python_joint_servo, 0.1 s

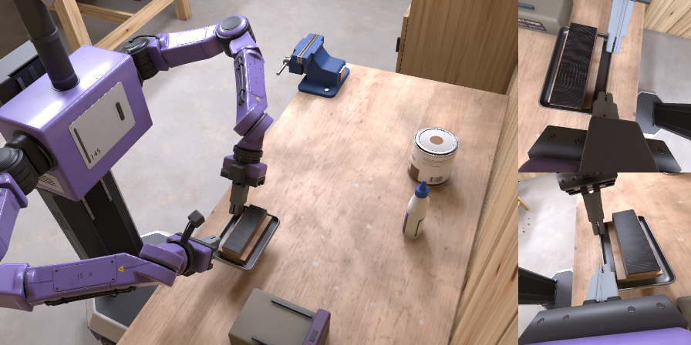R joints 94 60 84 98 117 70 -85, 523 -143 77, 0 76 -64, 100 0 0, 2. L joints 105 28 76 91 -39 -63 -22, 523 -34 76, 0 -58 -82, -100 0 0, 2. Torso joints 686. Camera 965 -623 949, -37 59 -72, 89 45 -8
right.servo_j([1.642, 1.050, 1.457, 1.711, 2.035, 1.223, -1.488])
right.gripper.move(0.002)
left.servo_j([1.827, 0.497, 1.321, 1.584, -0.679, -1.094, -0.376])
left.gripper.move(0.002)
torso.move(0.686)

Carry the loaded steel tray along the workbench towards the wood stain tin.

right.servo_j([1.640, 1.047, 1.460, 1.716, 2.037, 1.210, -1.478])
right.gripper.move(0.000)
left.servo_j([1.827, 0.508, 1.321, 1.590, -0.677, -1.098, -0.383])
left.gripper.move(0.000)
